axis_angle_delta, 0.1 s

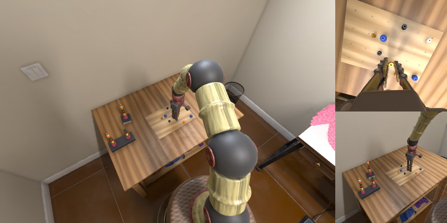R 642 2 62, 0 0 -100, 68 -73 0, 18. Base. Camera 53 177 977, 57 -11 -81, -18 -98 0

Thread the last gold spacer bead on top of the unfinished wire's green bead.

position: -0.9 3.8 3.4; rotation: 0.00 0.13 -0.99 2.4; gripper: 0.9
base: 0.0 0.0 0.0
